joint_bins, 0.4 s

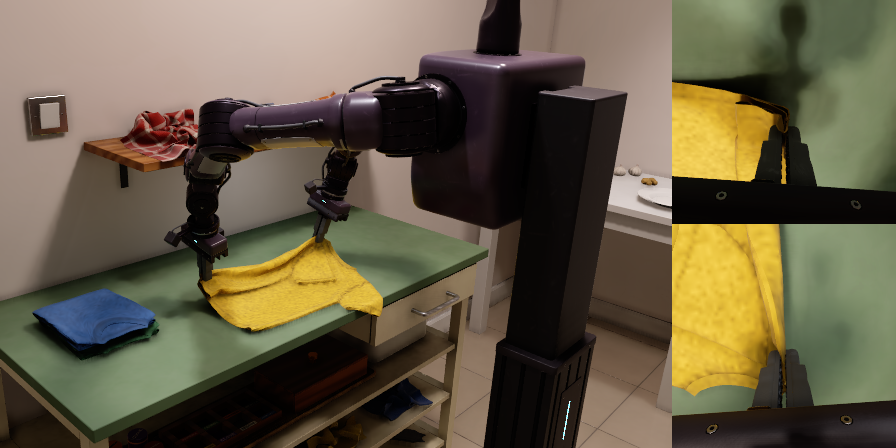R joints 84 26 -118 61 -44 10 41, 634 -184 857, 20 17 -96, 98 -1 21, 4. L joints 81 28 -113 60 -47 7 38, 633 187 857, 21 -17 -96, 98 2 21, 4. Torso joints 807. Base. Camera -548 1049 1492, 63 -70 -33, -73 -68 4

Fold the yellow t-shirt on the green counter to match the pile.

129 131 128 133 128 126 129 1 129 131 128 133 128 126 129 3 128 160 128 129
